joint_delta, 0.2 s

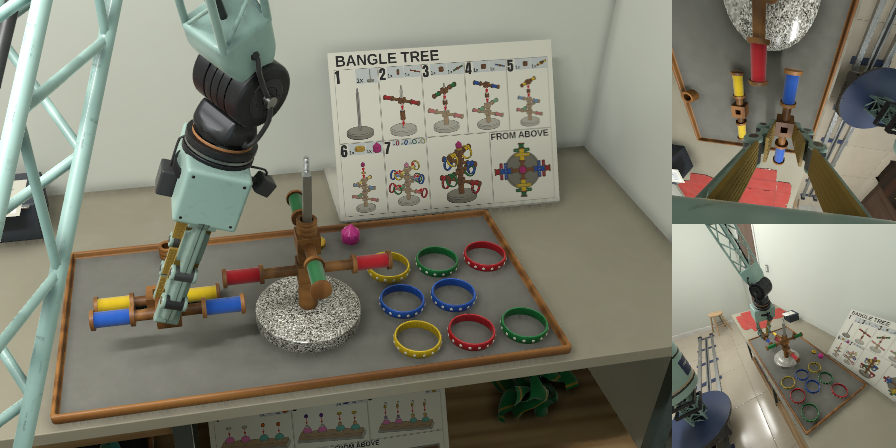R joints 22 39 117 34 36 38, 659 -140 919, 2 34 -94, -100 0 -2, 33. Torso joints 145. Camera -222 -197 1642, 80 -16 -57, -19 -98 1

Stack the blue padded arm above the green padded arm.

R527468482477551516491
